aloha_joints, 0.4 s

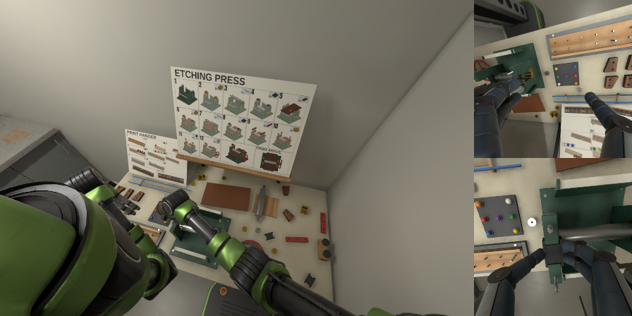R joints -65 33 59 17 -56 150, 328 372 1026, 2 -2 -100, 0 -100 2, 22, tips 0 -19 144, 12 20 146, -12 20 146. L joints 60 4 124 0 -100 -163, 295 546 1155, 8 -24 -97, 28 94 -21, 99, tips 0 59 145, 12 -57 147, -12 -57 147. Torso joints 833. Base. Camera 107 24 1835, 62 17 -77, 26 -97 0
[1.055, 0.073, 2.170, 0.003, -1.738, -2.849, 0.79, 0.000, 0.059, 0.145, 0.012, -0.057, 0.147, -0.012, -0.057, 0.147, -1.140, 0.570, 1.029, 0.296, -0.981, 2.618, 0.18, 0.000, -0.019, 0.144, 0.012, 0.020, 0.146, -0.012, 0.020, 0.146, 0.833, 0.000, 0.000, 0.000]

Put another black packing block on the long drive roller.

[1.055, 0.073, 2.171, 0.003, -1.739, -2.849, 0.79, 0.000, 0.059, 0.145, 0.012, -0.058, 0.146, -0.012, -0.058, 0.146, -1.140, 0.601, 0.834, 0.336, -0.824, 2.552, 0.06, 0.000, 0.009, 0.130, 0.012, -0.007, 0.134, -0.012, -0.006, 0.134, 0.833, 0.000, 0.000, 0.000]
